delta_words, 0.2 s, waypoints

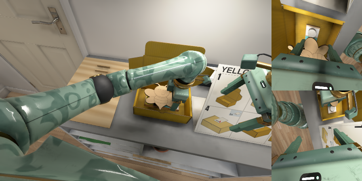R 271 326 172, -25 97 4, 19 0 98, 110. L 163 476 290, -2 100 0, -19 0 -98, 75. Base. Head 20 54. Camera 567, 0 81 58, 100 0 0

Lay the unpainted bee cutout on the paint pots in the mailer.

R right 0 L right 12 down 1 near 1 tipaway 0 close 15 E499500
